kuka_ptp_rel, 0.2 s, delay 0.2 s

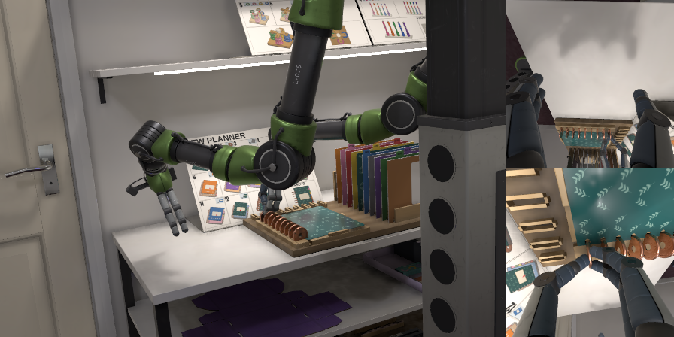R joints -35 27 60 -13 -53 -137, 579 139 846, -10 21 -97, -100 -2 10, 0, tips 0 -8 143, 12 8 146, -12 8 146. L joints 38 9 94 34 -79 143, 492 441 893, -2 -20 -98, 100 -7 0, 126, tips 0 75 145, 12 -74 146, -12 -74 146. Torso joints 696. Base. Camera -832 767 1295, 90 -38 -21, -40 -91 -8

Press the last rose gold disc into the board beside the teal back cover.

R: PTP_REL {A1 1.54, A2 1.81, A3 -2.91, A4 4.75, A5 -0.60, A6 -2.04}
R: SET_thumb({thumb_x 0.0, thumb_y -19.9, thumb_z 11.4})
R: SET_index({index_x 0.0, index_y 17.8, index_z 9.2})
R: SET_middle({middle_x 0.0, middle_y 17.8, middle_z 9.1})
L: PTP_REL {A1 -0.01, A2 0.02, A3 -0.05, A4 -0.01, A5 0.02, A6 0.00}
